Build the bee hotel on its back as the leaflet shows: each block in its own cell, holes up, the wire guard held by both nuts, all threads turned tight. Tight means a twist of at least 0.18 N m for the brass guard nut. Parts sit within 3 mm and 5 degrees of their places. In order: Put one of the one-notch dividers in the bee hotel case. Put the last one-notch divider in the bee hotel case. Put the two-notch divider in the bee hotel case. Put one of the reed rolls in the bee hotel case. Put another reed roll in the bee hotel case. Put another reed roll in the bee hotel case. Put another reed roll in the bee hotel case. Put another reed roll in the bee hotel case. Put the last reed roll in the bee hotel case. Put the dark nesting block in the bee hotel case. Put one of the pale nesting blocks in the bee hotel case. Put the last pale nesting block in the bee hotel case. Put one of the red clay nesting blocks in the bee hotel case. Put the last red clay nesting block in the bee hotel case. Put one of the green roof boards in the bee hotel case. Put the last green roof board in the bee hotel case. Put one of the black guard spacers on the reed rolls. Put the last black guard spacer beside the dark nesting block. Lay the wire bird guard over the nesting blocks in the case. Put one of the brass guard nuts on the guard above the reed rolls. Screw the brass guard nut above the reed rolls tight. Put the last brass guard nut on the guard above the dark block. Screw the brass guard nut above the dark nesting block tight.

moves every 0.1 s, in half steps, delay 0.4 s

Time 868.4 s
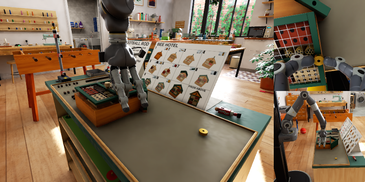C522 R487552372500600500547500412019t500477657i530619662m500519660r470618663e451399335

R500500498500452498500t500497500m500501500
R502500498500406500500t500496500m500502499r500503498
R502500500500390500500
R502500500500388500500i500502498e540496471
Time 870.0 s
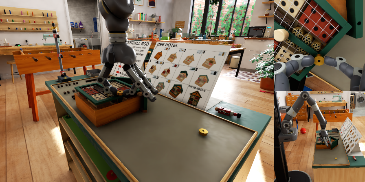C522 R487552373500600500595500468021t500476659i530620661m500520661r470620661e458398330

R498498500500610500500i500492505r500497502
R498498500500602500500i500492505
R500498500500562498500i500492505m500485492r500499501
R500500500500520498500i500492505
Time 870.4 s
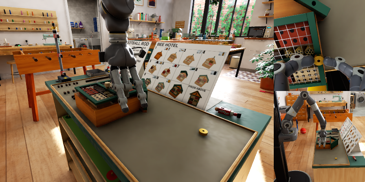C522 R487552372500600500537500407018t500477657i530616664m500518659r470612667e451398336

Ri500492505
hold
Rt500507497i500497501m500488494
Rt500502499i500502499m500496498
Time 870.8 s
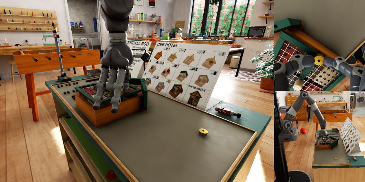C522 R486552372500600500470500405018t500477657i530608670m500519660r470607671e444399340

R500498500500490500500t500499500i500504498m500501500
R500498498500450500500t500498500m500502500
R502500498500408500500t500497500m500503500
R502500500500392500500t500497500e540496471
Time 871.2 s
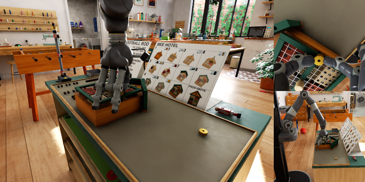C522 R486552372501600500467500406018t500477657i530599675m500519660r470608670e444399341

R500500500500390500500
R502500500500388500500
R500500500500388500500t500501500i500510494m500501500r500507495
R500500502500390500500t500501500i500513491r500509494
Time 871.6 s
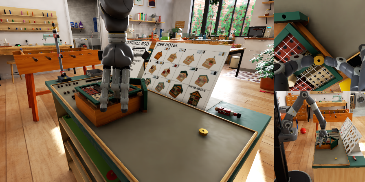C522 R487552372501600500504500400023t500475658i530603673m500521660r470608670e447399338

R500500502498398500500t500506500i500520485m500495500r500515488
R500500500498438500500
R500500500500490502500m500495500r500508493
R500500498500548502500t500500499m500497498
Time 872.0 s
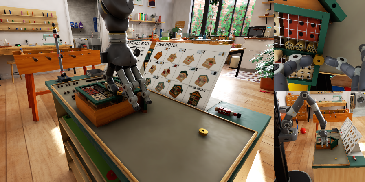C522 R487552372501600500572500431026t500473658i530603673m500523660r470608670e455398332

R502500498500592500500t500503497i500498502m500491495r500499501
R500500500500610500500t500507496i500493506m500486493r500495504e473500519
R500500498502612500500t500509495i500491508m500485492r500491507
R500498498500612500500t500509496i500491507r500491507
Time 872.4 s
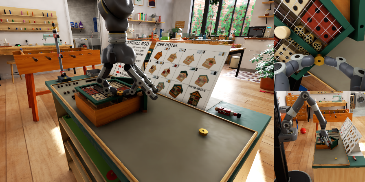C522 R487552373500600500598500482020t500477658i530624658m500521661r470623659e459398330

R498498500500612500500t500510496i500491506m500486493r500492506
R498500500500610500500i500493505r500492505
R498498500500602500500r500492505
R500498500500562498500i500501499r500492505
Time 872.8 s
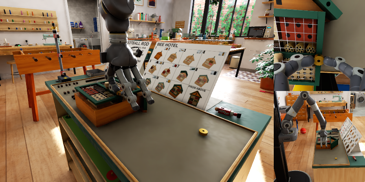C522 R487552372500600500557500418018t500477657i530619662m500518660r470618663e453398334

R500498500500520498500r500492505
hold
hold
R500500500500498500500t500505498i500503498m500492497r500500499
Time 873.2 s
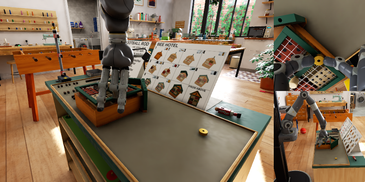C522 R486552372500600500475500403018t500477657i530606672m500519660r470608670e445399339

R500498500500490500500t500499500i500501499m500499500r500503498
R500498500500450500500t500498500m500501500e522494484
R500500500500408500500t500497500m500502500
R502500500500392500500t500497500m500503499r500501500
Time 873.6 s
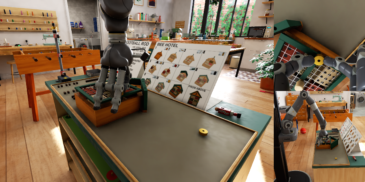C522 R486552372501600500467500406018t500477657i530603674m500519660r470600674e444399340

R502500500500390500500i500507496m500503499r500502499
R502500500500388500500t500498500i500509495m500503499r500502499
R502500500500388500500t500500499i500513492m500502500r500508495
R500500502500390500500t500501500i500515490r500513491
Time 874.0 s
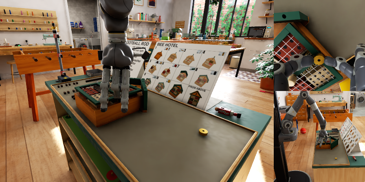C522 R487552372501600500504500400023t500475658i530598676m500521661r470603673e448399337

R500500502498398500500t500505500i500519485m500496500r500518486
R500500500498438500500t500505501m500495500r500514489
R500500500500490500500m500495500
R500500498500548502500t500499500m500495500e494500503
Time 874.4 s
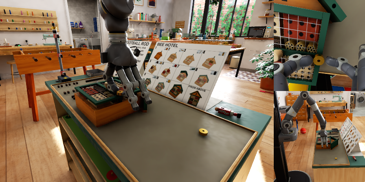C522 R487552372501600501579500439028t500473657i530606672m500524660r470606671e455398332

R500500498500594502500t500500499i500503497m500497499
R500500498500610500500t500504497i500499501m500492495r500497503
R498500500500612500500t500509496i500495504m500487493r500493506
R498500500500612500500t500509495i500492506m500486492r500491508
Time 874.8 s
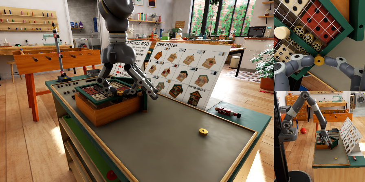C522 R487552373501600500598499482021t500476658i530622660m500521660r470624657e458398330

R498500500500612498500t500510496i500491507m500485493r500492506e469500521
R498498500500610498500i500492506r500492506
R498498500500602500500i500492505r500493505
R498500500500562500500i500494504r500497502
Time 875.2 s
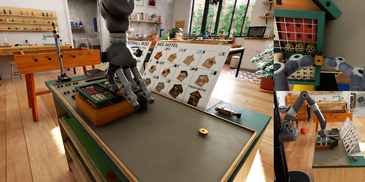C522 R487552372500600500556500417019t500476657i530620661m500519660r470622659e453398334

R500500500500520500500i500494503m500485492
Ri500493504
hold
Rt500507497m500488494r500502499
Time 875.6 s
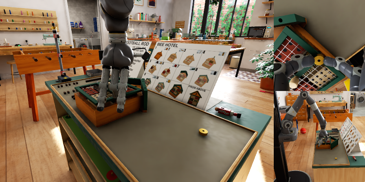C522 R487552372500600500476500403019t500477657i530610669m500519660r470609670e446399339

Rt500502499i500501499m500496498r500501499
Rt500499500i500504498m500501500r500501500
Rt500498500m500502500
Rt500497500m500503500
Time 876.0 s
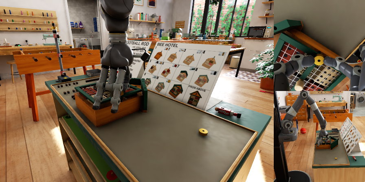C522 R487552372500600500467500406019t500477657i530602673m500519660r470605672e445399340

Rt500496500m500503499
Rt500495501i500509494m500505500r500509494
Rt500497500i500512491m500504500r500512492
Rt500499500i500515489m500502500r500509494
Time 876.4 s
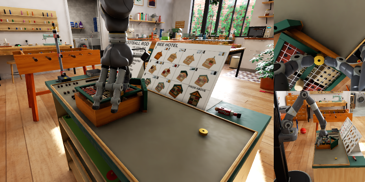C522 R486552372500600500467500405021t500476658i530604672m500521660r470607671e445399340

Ri500511491r500511491
R500500500500494500500i500508494
R500500500500458500500i500504496r500505496
R500500500500420500500r500505496
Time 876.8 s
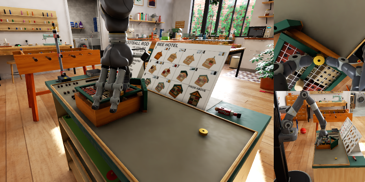C522 R486552372500600500467500406031t500472658i530612667m500526660r470611668e445399340

R502498498500404500500r500505496
R502498500500402500500i500501499r500505496
R502500500500402500500
R502500500500402500500
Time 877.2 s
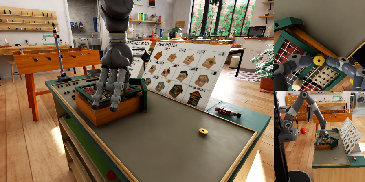C522 R486552372500600500481500402031t500472657i530623658m500526660r470619662e446399339

R500500500500402500500r500502498
R500500502500410500500
R500502502500446500500
R500502500500484502500t500504500m500496500r500502498
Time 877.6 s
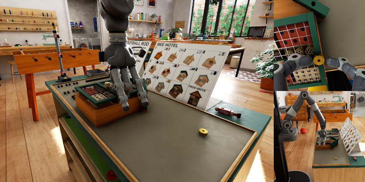C522 R487552372500600500554500416031t500472657i530624657m500526660r470623658e452398334

Rt500505500m500495500
hold
Rt500500501m500495500
Rt500498500m500495500
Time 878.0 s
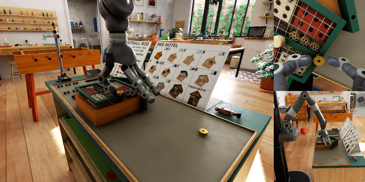C522 R487552373501600500593499464031t500472657i530624657m500526660r470623659e457398331

Rt500501499i500500501m500496498r500502498
R500502500t500507496i500496504m500489494r500499501
Rt500510495i500493506m500486492r500495504
R500500500500502500500t500506497i500493506m500492496r500491507
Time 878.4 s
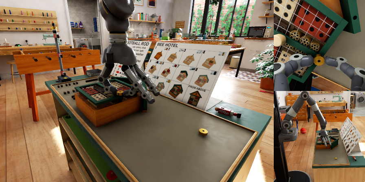C522 R487552373500600500593500464023t500475658i530624657m500521660r470622659e458398331

R500498498500520500500t500507498i500492506m500490496r500491507
R500498498500538500500t500508497i500492506m500488495r500492506
R500500500500546500500t500509496i500492506m500486493r500493505
R500500500500546500500t500510496i500492505m500485493r500496503e491500507
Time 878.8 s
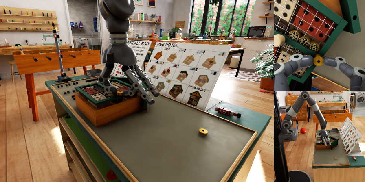C522 R487553373500600500593500464020t500476657i530621660m500519659r470620661e458399331

R498500498500546500500t500511495i500492505m500483492
R497500496500548500500t500512495i500492505m500482491
R498500498500546500500t500513494i500492504m500480489
R498500500500546500500m500479489
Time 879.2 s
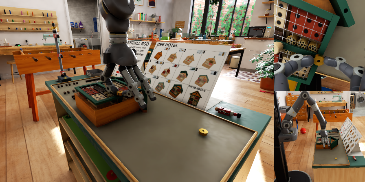C522 R487552373500600500582500443020t500476657i530612667m500519659r470610669e456398332

R500500500500546500500
R500500500500542500500i500496502
R500500500500526500500
hold
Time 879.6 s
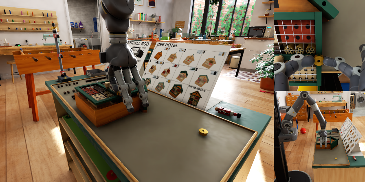C522 R487552372500600500560500420018t500477657i530604672m500518659r470608670e453398334

hold
R500500500500512500500
R500500500500524500500
R500500500500530500500
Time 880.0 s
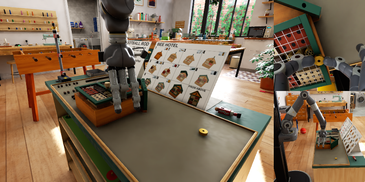C522 R487552372500600501531501405018t500477657i530597676m500518659r470608670e451399336

R500500498500528500500
R500502498500516500500
hold
R500500500
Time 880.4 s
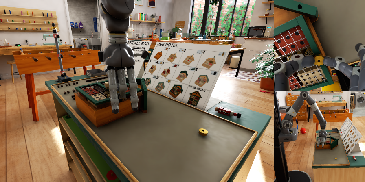C522 R487552372500600501525501403018t500477657i530596676m500518659r470608670e450399336

hold
R500502500500504500500
R500502500500514500500
R500500500500526500500
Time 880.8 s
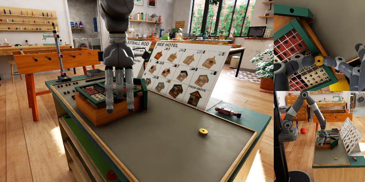C522 R487552372500600501511501401018t500477657i530596676m500519659r470608670e449399337

R500500498500530500500
R500502498500526500500
R500502500500518500500
hold
hold
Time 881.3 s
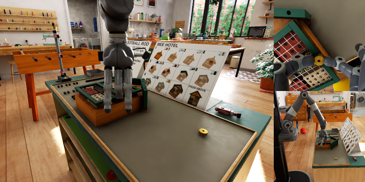C522 R487552372500600501504501400018t500477657i530596676m500519659r470608670e448399338

Rt500510495i500499500m500483491
Rt500503499m500494498
R500500500t500499500i500501500m500500501
Rt500498500i500501500m500502500
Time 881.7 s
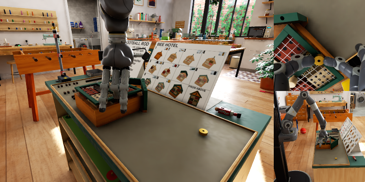C522 R487552372500600501490501401018t500477657i530595676m500519659r470608670e446399339

Rt500497500m500503500
Rt500496500m500503499
Rt500491501i500514492m500509499r500508494
Rt500493500i500517490m500508500r500511491
Rt500496500i500516490m500505500r500509494
Ri500516489r500507495
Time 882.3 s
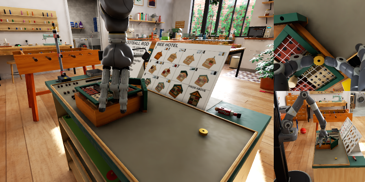C522 R487552372500600501489501401023t500475658i530596676m500521660r470608670e446399339

Ri500513490r500505496
Rr500508493
Ri500503497r500507494
Rt500501500i500505496
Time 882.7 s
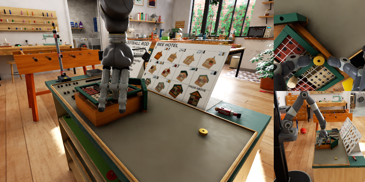C522 R487552372500600501489501401038t500468658i530611668m500529660r470614666e446399339

R500498498
R500496498i500504496
R500494500i500501499
hold
